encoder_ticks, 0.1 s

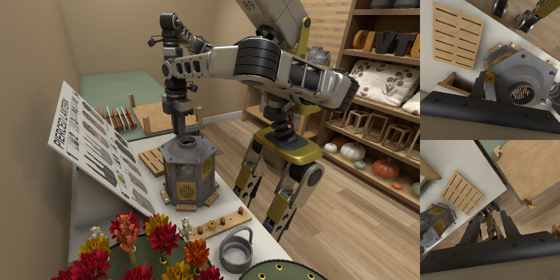R joints 127 81 -95 119 -68 114 -108, 307 -349 314, 0 0 -100, -48 -88 0, 45. L joints 111 1 -106 84 -67 78 90, 406 -67 197, 1 0 -100, -21 98 0, 23. Torso joints 424. Base. Camera 654 588 546, -43 -76 -48, -87 49 0
3498,2968,965,3404,1276,3346,815,45,3310,2054,847,3006,1281,2935,3077,23,424,0,0,2048

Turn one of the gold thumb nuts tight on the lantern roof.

3499,2968,965,3404,1276,3347,815,45,3281,2063,882,3009,1245,2962,2754,14,424,0,0,2048
